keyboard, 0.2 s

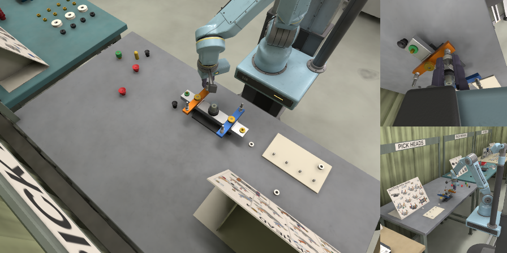R 63 664 569, 0 100 1, 94 0 35, 15. Base. Camera 775, 1 86 50, 100 -1 0

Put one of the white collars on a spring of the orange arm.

> a2 s1 z12
